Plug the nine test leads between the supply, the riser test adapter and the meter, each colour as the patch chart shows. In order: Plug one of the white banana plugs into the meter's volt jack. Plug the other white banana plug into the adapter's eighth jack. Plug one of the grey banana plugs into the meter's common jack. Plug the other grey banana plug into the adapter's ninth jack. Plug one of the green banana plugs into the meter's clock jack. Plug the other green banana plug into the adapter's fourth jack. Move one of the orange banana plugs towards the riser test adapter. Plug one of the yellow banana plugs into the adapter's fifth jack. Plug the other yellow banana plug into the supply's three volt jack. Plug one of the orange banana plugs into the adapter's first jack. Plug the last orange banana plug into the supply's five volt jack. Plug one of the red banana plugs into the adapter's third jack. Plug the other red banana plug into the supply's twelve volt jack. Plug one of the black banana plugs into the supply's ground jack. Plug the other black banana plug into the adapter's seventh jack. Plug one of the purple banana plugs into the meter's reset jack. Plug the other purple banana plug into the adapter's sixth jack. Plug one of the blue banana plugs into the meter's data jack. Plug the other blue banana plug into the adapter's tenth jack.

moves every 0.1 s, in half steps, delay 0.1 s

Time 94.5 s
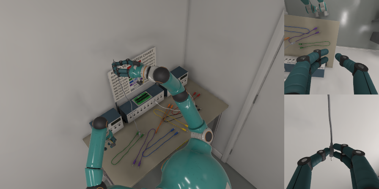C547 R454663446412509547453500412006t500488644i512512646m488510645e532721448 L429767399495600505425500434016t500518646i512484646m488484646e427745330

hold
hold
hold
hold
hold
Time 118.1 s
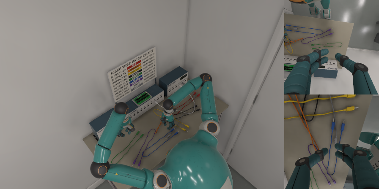C547 R519832470499600498571500429016t500483645i512516647m488517647e586757504 L452767421496600505424500435016t500518646i512484646m488484646e424744360

B499513480
B500505492
hold
hold
hold
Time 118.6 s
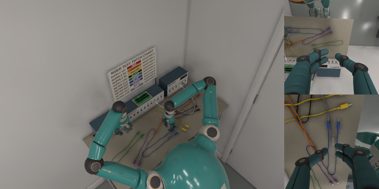C547 R520832468498600498567500426016t500483645i512516647m488517647e588757500 L450767422496600505421500439016t500518646i512484646m488484646e420744362

hold
hold
hold
hold
R502520501t500497500i500503500m500502500
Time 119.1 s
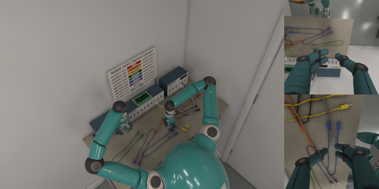C547 R520832468498600498567499426016t500483645i512516647m488517647e588757500 L451767422496600505421500439016t500518646i512484646m488484646e420744362

R504542501
R504554501502500501500m500502500
R502556501
R500550500
R500538500
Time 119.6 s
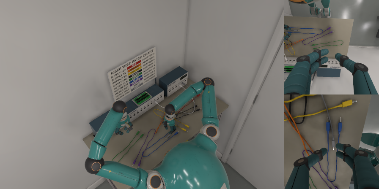C547 R521844469498600498567500426022t500480645i512519647m488519647e585763503 L451767422496600505421500439016t500518646i512484646m488484646e420744362

R500520500e493504502
Re500496500
hold
hold
R500512497m500499500
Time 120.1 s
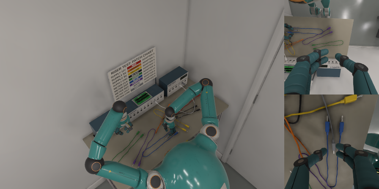C547 R521847468498600498567500426022t500480645i512519647m488519647e584763503 L451767422496600505421500439016t500518646i512484646m488484646e420744362

R500526493t500504499i500497499m500497499
R502532491t500502500i500498500m500498500
R502534491t500504499i500497499m500497499
R499530494t500499500i500501500m500501500
R500522497t500499500i500500501m500501500
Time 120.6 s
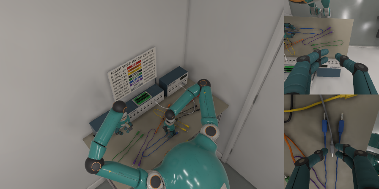C547 R521855467498600499567500426016t500483645i512516646m488516646e580768505 L451767422496600505421500439016t500518646i512484646m488484646e420744362

R500516500t500499501i500501501
R500514500
Rt500501500i500498499m500499500
Rt500504499i500495498m500496499
Rt500505499
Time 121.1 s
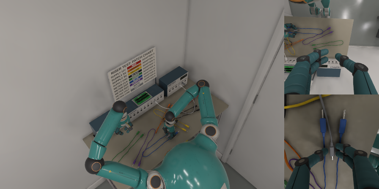C547 R521857467497600499567501426017t500483645i512517646m488517646e579769505 L451767422496600505421500439016t500518646i512484646m488484646e420744362

R502510497t500504499
R505510496497500498500
Rt500496502i500504501m500503501
Rt500495502i500505502
Rt500503500i500499501m500498500
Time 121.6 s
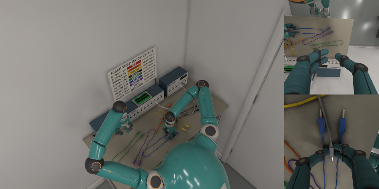C547 R521858467498600499567500426010t500486644i512513645m488513645e579769505 L451767422496600505421500439016t500518646i512484646m488484646e420744362

Rt500514494i500490497m500489496
Rt500524488i500482493m500481492
Rt500523487i500482492m500481491
R499504502t500522488m500482492
hold
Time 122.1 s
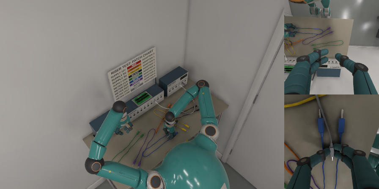C547 R521858466498600498567500426006t500489643i512512644m488512645e579769505 L451767422496600505421500439016t500518646i512484646m488484646e420744362

hold
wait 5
R499494502
R499466502e513474492
R500436503e524460485
R501414506500504500500e533458483
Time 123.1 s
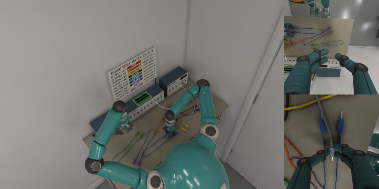C547 R521851467498600498567500426006t500489643i512512645m488512645e582764504 L450767422496600505421500439016t500518646i512484646m488484646e420744362

R500414520500514500500e539464482
R498438549500536500500e542480487
R497466576500552500500e540496493
R496486588500560500500e530506497
R498498589498562499500e523508500
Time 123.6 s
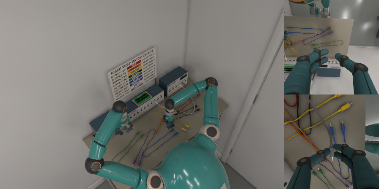C547 R521836482497600499536500407006t500489643i512512645m488512645e592760501 L451767422496600505421500439016t500518646i512484646m488484646e420744362

R498500589500562500500e514510501
R496498588500562500500e507504500
R496498588500560500500
R495498589502560501500
R497500590503562500500
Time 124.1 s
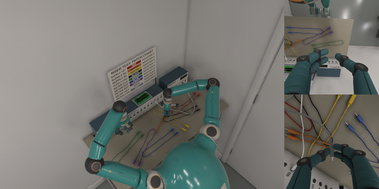C547 R520836503497600499485499401006t500489643i512512645m488512645e594762501 L451767422496600505421500439016t500518646i512484646m488484646e420744362

R498500589501562498500
R496498588500560500500e479502504
R493500588502560501500e474502505
R492504587502556501500e467506507
R489516577500546500500
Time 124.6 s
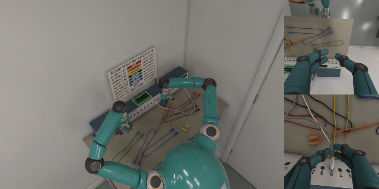C547 R518836530498600501429500430006t500489643i512512645m488512645e588764503 L451767422496600505421500439016t500518646i512484646m488484646e420744362

R482530557500526500500
R479536537503510500500
R482530524
R489518514
R495508506
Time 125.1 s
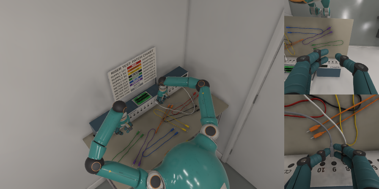C547 R514844541499600502421500439006t500489643i512512645m488512645e579769505 L451767422496600505421500439016t500518646i512484646m488484646e420744362

hold
hold
R494504501
R489506502502500501500
hold
R497502500
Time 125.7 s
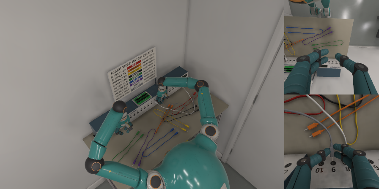C547 R513845541498600503421500439006t500489643i512512645m488512645e578769505 L451767422496600505421500439016t500518646i512484646m488484646e420744362

R498500503
R494500508
R492500511
R492500511
R492500511
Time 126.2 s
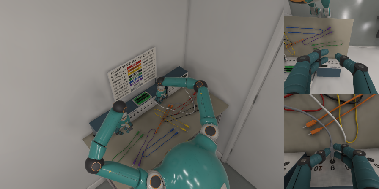C547 R511845543498600503421500439006t500489643i512512645m488512645e576770506 L451767422496600505421500439016t500518646i512484646m488484646e420744362

R492500511
R489500514
R488500516
R488500516
R485498519502498501500
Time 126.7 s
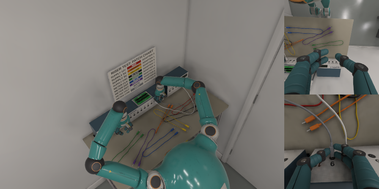C547 R510845545499600502421500439006t500489643i512512645m488512645e572772506 L451767422496600505421500439016t500518646i512484646m488484646e420744362

R484500521500500500500
R484500518500504500500
R485500519503504502500
R485502519505502504500
hold
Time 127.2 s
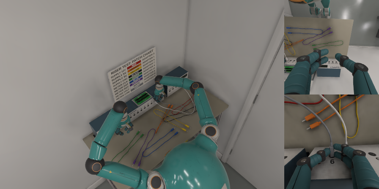C547 R509845546499600502422500438006t500489643i512512645m488512645e571773506 L451767422496600506421500439016t500518646i512484646m488484646e421744362

R485500519
R490500513500504500500e487494498
R495500506
R498500503
R498500503
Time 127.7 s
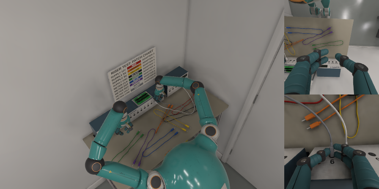C547 R509845546499600503421500438006t500489643i512512645m488512645e572771506 L451767422496600505421500439016t500518646i512484646m488484646e420744362

R496500502
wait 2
Rt500511495i500491497m500491497
Rt500499500i500499500m500499500
Ri500501500m500501500
hold
R501486498
R506458492
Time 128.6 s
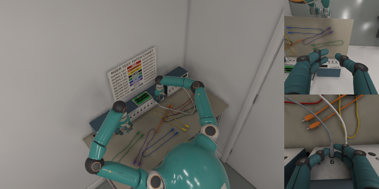C547 R509845546499600503421500439009t500487644i512513645m488513646e572771506 L451767422496600505421500439016t500518646i512484646m488484646e420744362

R509440472500506500500
R509442442500516500500t500499500m500501500
R492460421500528500500t500497502i500502501m500502501e521460486
R467480412497542500500t500496502e492466487
R449496408497550500500m500502501e471474488
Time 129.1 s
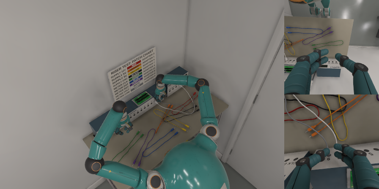C547 R509832532499600504412500452011t500486644i512514645m488514646e577761502 L451767422496600505421500439016t500518646i512484646m488484646e420744362

R443500406498552499500t500498501i500502501e460476487
R443502406498554499500e451478485
R442498408499554502500t500499500m500501500e449476481
R443500406499554502500e444476478
R443500406499554502500e441478475
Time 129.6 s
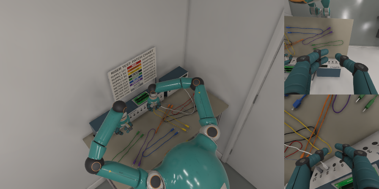C547 R493832507500600503400500500016t500483645i512516646m488516646e563755498 L451767422496600505421500439016t500518646i512484646m488484646e420744362

R443500406499552502500e436480472
R443502409497552500500e435480466
R443502409497554500500e432482461
R443504409499554502500e433484456
R451524420499546502500e436496462
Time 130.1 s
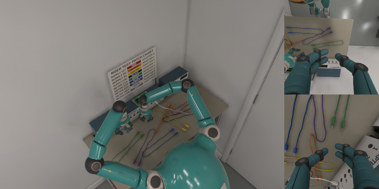C547 R477832482502600502413500549016t500483645i512516646m488516646e545749487 L451767422496600505421500439016t500518646i512484646m488484646e420744362

R465554443499532502500e447512474
R481568468499518502500
R493564490500508500500
R498544499
R500520500
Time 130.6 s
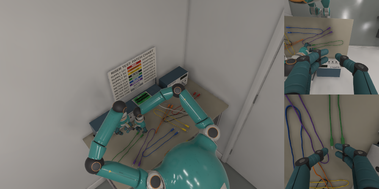C547 R471845471502600502425500566016t500483645i512516646m488516646e535754484 L451767422496600505421500439016t500518646i512484646m488484646e420744362

hold
hold
hold
R492502491t500497500i500503500m500503500
R486506482500498500500
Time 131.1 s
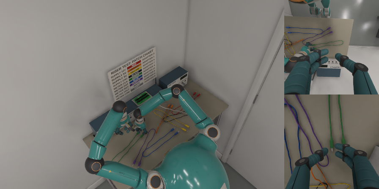C547 R470847470502600502425500566017t500482645i512517646m488517646e534755484 L451767422496600505421500439016t500518646i512484646m488484646e420744362

R488516486m500502500
R494524495
R504530505
R510532510
R510530510e499508504
